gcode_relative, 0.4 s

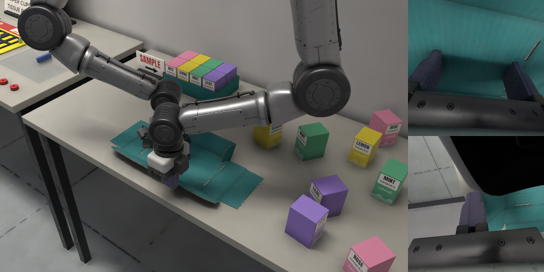R -111 -91 45, -1 0 -100, 100 1 -1, 0. L 9 14 14, 0 0 -100, -1 100 0, 94. Base. Camera -612 -553 715, 64 46 -62, 59 -81 1

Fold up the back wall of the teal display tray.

T1 G91 G1 X-17.5 Y-0.2 Z-23.3
